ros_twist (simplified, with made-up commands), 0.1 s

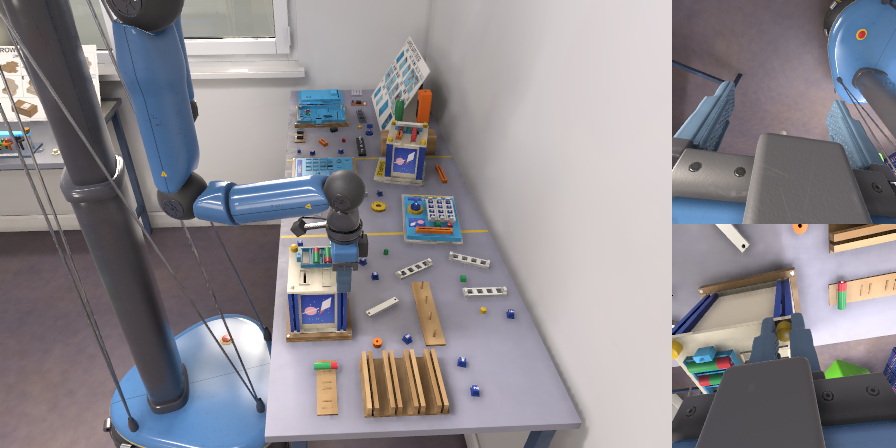R 349 -359 152, 0 0 -100, -26 -97 0, 16. L 80 509 193, 0 0 -100, 0 -100 0, 94. Base. Camera 120 -1046 846, 24 76 -60, 95 -30 0

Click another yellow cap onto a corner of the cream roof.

right_twist: {linear: {x: 0.000, y: 0.000, z: 0.000}, angular: {x: 0.00, y: 0.00, z: 0.00}}
right_gripper: {position: 0.031}
left_twist: {linear: {x: 0.000, y: 0.000, z: 0.000}, angular: {x: 0.00, y: 0.00, z: 0.00}}
left_gripper: {position: 0.094}
cmd_vel: {linear: {x: 0.000, y: 0.000}, angular: {z: 0.00}}
